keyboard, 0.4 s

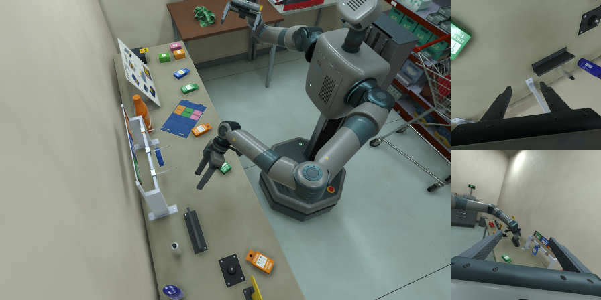R 53 618 1106, -25 7 -97, -95 -22 23, 128. L -113 961 534, -49 80 -35, 17 -31 -94, 76. Base. Camera 1093, 0 81 58, 100 0 0

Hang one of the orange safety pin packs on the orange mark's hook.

L> d69 f12 s83 k2 e8 l24
